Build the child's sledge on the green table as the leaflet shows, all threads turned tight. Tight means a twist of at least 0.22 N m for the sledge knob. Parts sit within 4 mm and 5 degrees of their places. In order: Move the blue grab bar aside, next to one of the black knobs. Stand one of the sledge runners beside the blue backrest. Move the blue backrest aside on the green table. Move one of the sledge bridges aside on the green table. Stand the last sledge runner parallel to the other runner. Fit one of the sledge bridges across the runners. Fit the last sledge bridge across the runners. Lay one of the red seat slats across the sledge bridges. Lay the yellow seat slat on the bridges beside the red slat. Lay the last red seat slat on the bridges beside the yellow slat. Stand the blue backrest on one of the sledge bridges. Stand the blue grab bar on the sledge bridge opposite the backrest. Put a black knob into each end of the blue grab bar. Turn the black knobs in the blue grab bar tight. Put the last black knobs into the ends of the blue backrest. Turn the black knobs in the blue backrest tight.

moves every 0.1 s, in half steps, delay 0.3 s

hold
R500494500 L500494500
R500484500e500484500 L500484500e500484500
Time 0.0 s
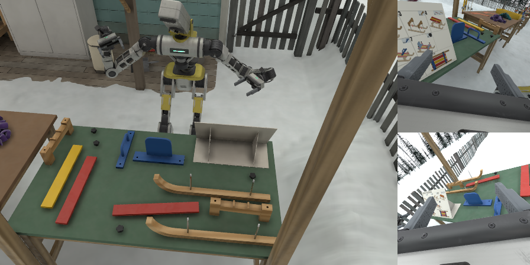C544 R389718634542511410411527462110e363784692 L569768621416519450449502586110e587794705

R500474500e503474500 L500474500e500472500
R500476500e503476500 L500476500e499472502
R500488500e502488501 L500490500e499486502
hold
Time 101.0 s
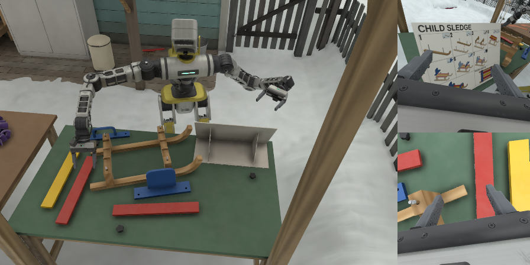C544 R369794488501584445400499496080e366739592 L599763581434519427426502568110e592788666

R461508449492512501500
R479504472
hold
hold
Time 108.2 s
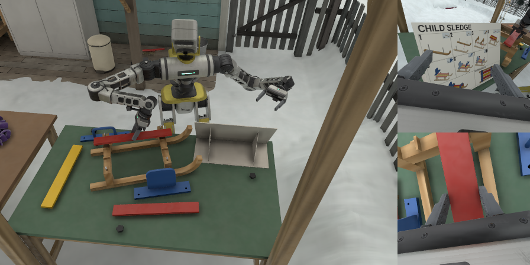C544 R420792545454585475476515596055e376741575 L599763581434519427426502568110e592788666

R502504504501500496500
R499504504502500497500
R499504504507500500500
R498506503515500503500
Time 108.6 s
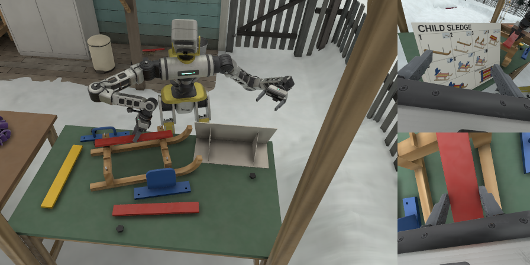C544 R421795545454585475477516596055e376742575 L599763581434519427426502568110e592788666

R499508502521500505500
R499508502521500505500
R500508500513500502500
R501508498
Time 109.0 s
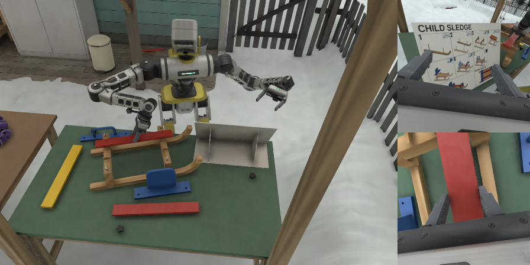C544 R421796545455587479476511597055e376742575 L599763581434519427426502568110e592788666

R501506498502500501500
hold
hold
R500502500498500499515
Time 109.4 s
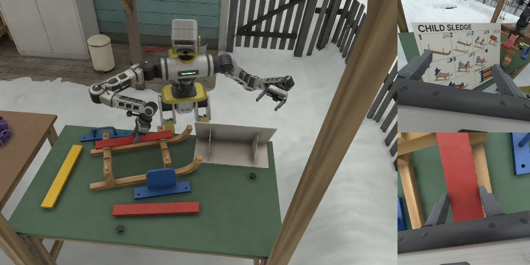C544 R421798545453588488476500597055e378742572 L599763581434519427426502568110e592788666

hold
R498500499500500500500
hold
R500498500
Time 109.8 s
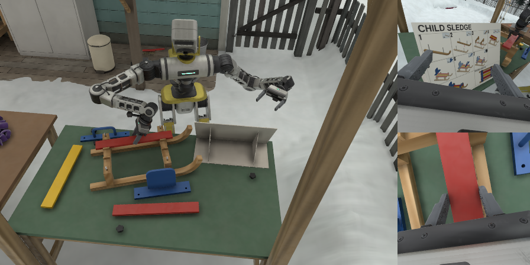C544 R421798545453587488476500597063e378743572 L599763581434519427426502568110e592788666

R500488500
R500474497
R497466483502496497500
R495464464505490494510
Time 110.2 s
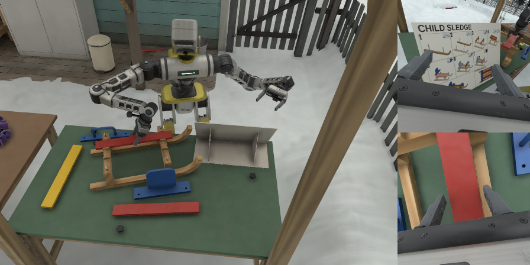C544 R421798545453587488476500597070e378743572 L599763581434519427426502568110e592788666

R489476434510482490500
R484488411513476485500
R472496400512472484500e494486505
R463496398507468483500
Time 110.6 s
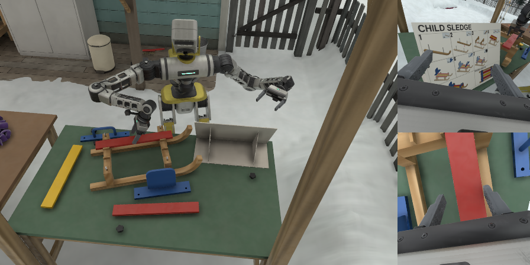C544 R420792541455589488473499596075e377740573 L599763581434519427426502568110e592788666

R454496401505468484500
R446496405502468484500
R437496411498468486500
R429496418496466489500
